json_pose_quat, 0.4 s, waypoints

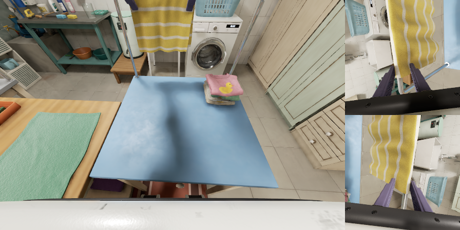R 758 -66 1154, 77 3 -63, 64 -6 77, 44. L 770 151 1155, 76 -10 -64, -64 0 -77, 43. Base. Head 0 52. Camera 145 0 1228, 61 0 -79, 0 -100 0
{"right": {"position": [0.758, -0.066, 1.154], "rotation": [0.283, 0.652, 0.627, 0.321], "gripper": 0.044}, "left": {"position": [0.770, 0.151, 1.155], "rotation": [0.266, -0.626, 0.654, -0.331], "gripper": 0.043}, "base": [0.000, 0.000, 0.000], "head": [0.001, 0.909]}

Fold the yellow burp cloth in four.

{"right": {"position": [0.759, -0.066, 1.155], "rotation": [0.283, 0.652, 0.629, 0.315], "gripper": 0.041}, "left": {"position": [0.772, 0.151, 1.157], "rotation": [0.269, -0.625, 0.656, -0.329], "gripper": 0.040}}
